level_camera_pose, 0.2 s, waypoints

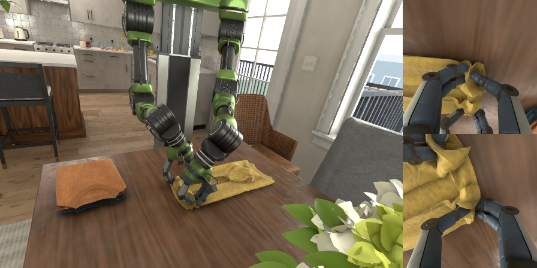R -32 449 599, 1 99 -12, -98 -1 -21, 3, tips 0 -8 139, 12 12 143, -12 12 143. L 27 447 507, -2 100 9, -87 3 -49, 2, tips 0 9 140, 12 -10 143, -12 -11 143. Base. Camera 465, 5 39 92, 99 -12 0
R492612400501599488402499479003t500500500i500500500m500500500 L507612377498600509413503451002t500500500i500500500m500500500 B500500500

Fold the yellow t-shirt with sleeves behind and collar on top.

R493612400501599488402499479000t500501502i500497500m500496500 L508612377498600509413503451005t500503503m500500501
